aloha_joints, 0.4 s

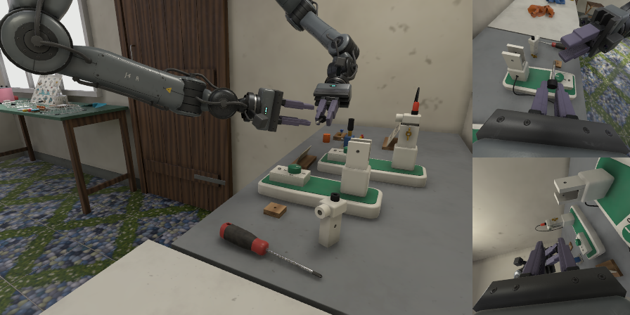R joints -11 24 -61 101 26 4 -82, 338 43 1007, 79 59 -16, -13 -10 -99, 28. L joints 32 55 -71 96 -38 18 -158, 361 134 981, -2 -82 -57, -100 2 1, 18. Torso joints 640. Base. Camera 530 -627 1127, -48 82 -32, 87 50 -2
[0.550, 0.959, -1.239, 1.679, -0.659, 0.323, -2.754, 0.19, -0.195, 0.423, -1.062, 1.759, 0.455, 0.072, -1.424, 0.30, 0.640, 0.000, 0.000, 0.000]

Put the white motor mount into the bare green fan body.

[0.560, 0.947, -1.241, 1.657, -0.665, 0.330, -2.758, 0.09, -0.100, 0.615, -1.069, 1.957, 0.349, -0.087, -1.560, 0.38, 0.640, 0.000, 0.000, 0.000]
